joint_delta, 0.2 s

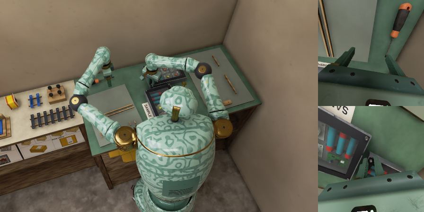R joints 134 -3 -111 71 147 -93 131, 575 55 856, 0 1 -100, 60 80 1, 18. L joints 115 50 -74 87 147 -141 15, 599 321 908, 0 0 -100, 98 21 0, 90. Torso joints 122. Base. Camera -387 210 2138, 52 -12 -85, -14 -99 5

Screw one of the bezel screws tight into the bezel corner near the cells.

R454516573504449438248505 B500500500
